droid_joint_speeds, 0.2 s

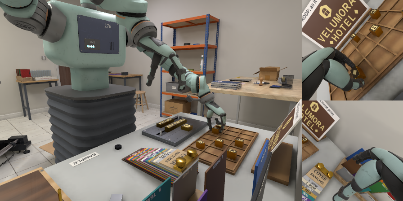R joints 100 52 -97 118 -147 82 -104, 467 -86 250, 0 0 -100, 100 0 0, 81, tips 13 -10 103, 18 89 104, 3 90 105. L joints 25 51 -42 100 42 -64 66, 480 265 29, 0 0 -100, -100 5 0, 18, tips 13 -18 104, 13 -61 105, 6 -37 62. Torso joints 321. Base. Camera 713 -421 303, -64 74 -22, 76 65 0

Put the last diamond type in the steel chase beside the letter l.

[0.00, 0.00, 0.00, 0.00, 0.00, 0.00, 0.00, 0.00, 0.000, 0.000, 0.000, 0.000, 0.000, 0.000, 0.000, 0.000, 0.000, 0.00, 0.00, 0.00, 0.00, 0.00, 0.00, 0.00, 0.85, 0.001, -0.019, 0.000, 0.000, 0.021, 0.000, 0.000, 0.000, 0.000, 0.000, 0.000, 0.000, 0.00]
